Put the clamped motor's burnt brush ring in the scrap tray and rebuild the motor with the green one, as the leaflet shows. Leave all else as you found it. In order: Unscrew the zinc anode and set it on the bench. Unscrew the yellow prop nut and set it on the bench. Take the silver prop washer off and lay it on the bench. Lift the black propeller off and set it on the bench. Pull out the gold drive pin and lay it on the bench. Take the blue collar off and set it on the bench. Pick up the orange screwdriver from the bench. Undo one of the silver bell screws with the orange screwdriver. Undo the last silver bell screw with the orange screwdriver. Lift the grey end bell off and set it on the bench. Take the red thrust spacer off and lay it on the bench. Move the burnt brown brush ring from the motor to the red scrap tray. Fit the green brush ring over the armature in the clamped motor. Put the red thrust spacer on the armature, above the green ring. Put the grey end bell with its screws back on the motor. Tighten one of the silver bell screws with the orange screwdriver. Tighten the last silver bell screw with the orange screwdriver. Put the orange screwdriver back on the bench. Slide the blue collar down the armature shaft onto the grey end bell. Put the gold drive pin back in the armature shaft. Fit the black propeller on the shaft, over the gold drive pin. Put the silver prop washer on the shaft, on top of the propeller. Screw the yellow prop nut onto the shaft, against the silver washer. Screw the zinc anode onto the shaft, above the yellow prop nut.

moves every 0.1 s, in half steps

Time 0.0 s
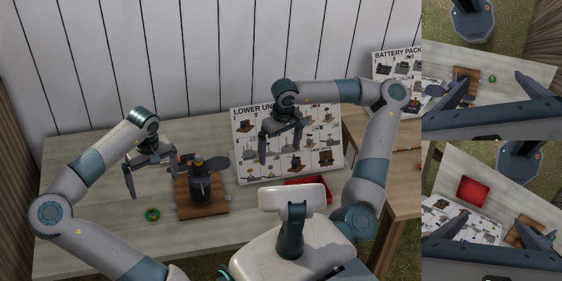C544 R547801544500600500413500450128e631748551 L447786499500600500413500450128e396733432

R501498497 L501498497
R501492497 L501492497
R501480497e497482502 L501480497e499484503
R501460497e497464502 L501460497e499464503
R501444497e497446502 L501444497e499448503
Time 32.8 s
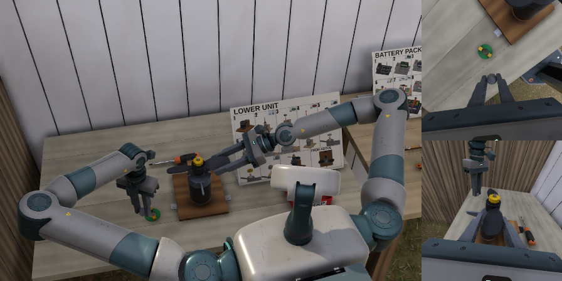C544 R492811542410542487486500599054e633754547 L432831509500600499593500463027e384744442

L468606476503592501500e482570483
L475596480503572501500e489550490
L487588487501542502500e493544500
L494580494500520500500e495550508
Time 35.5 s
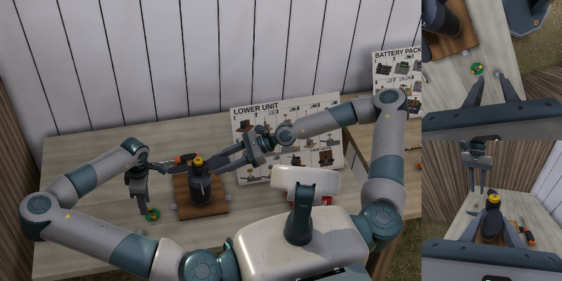C544 R492811542410542487486500599054e633754547 L434826511500600500500500400042e384746443

L544382524500616500500e525452539
L545384526498616501500e530446543
L549394528498614501500e534450549
L555404534498614501500e537458557
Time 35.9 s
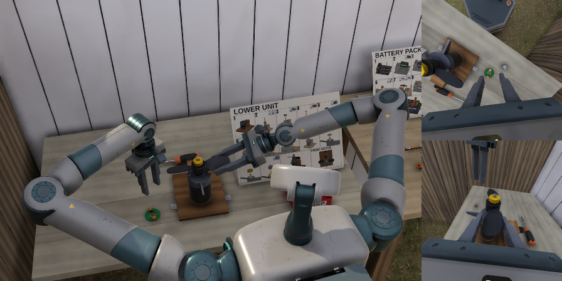C544 R492811542410542487486500599054e633754547 L442805516500600500431500427042e389737449

L565422539500614500500e541468568
L575440547500616500500e548472579
L587462554500616500500e555480590
L595478560500616500500e562490600
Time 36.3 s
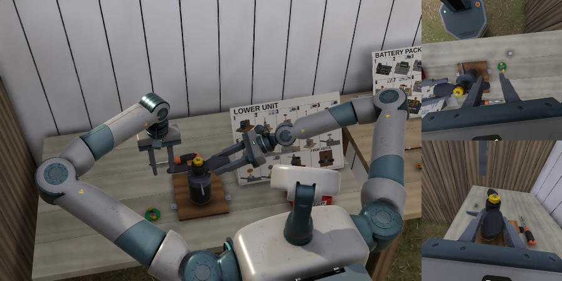C544 R492811542410542487486500599054e633754547 L453794524500600500401500485042e396732461

L603490565500614500500e567500604
L604496566500614500500e573502603
L599500562500608500500
L589504554502598499500
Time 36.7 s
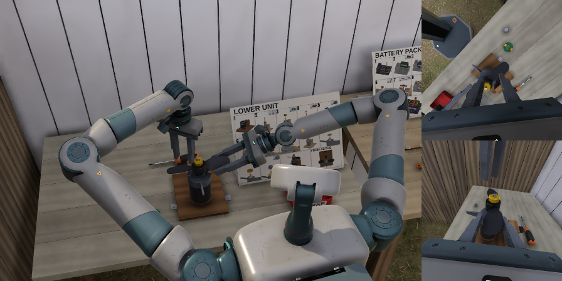C544 R492811542410542487486500599054e633754547 L470793535500600499413500549042e408731478

L565526539502570499500
L538548523502542499500
L515558509
L506552501
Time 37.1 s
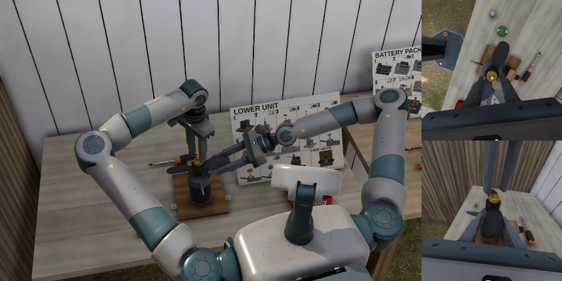C544 R492811542410542487486500599054e633754547 L479799540500600499433500574042e413736487

L502532499
L501514497503500501460
L501502497503500501460
L501500497500500500490
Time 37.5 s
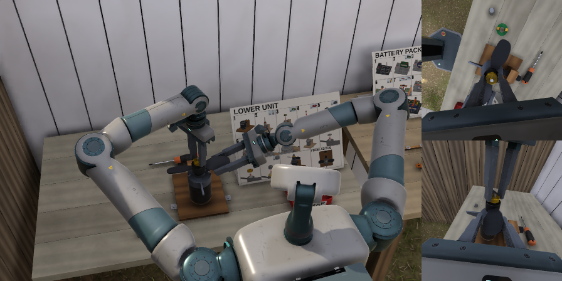C544 R492811542410542487486500599054e633754547 L479803540500600500433500575034e413739487

L501500497500500500490
L501500497500500500490
hold
hold
hold
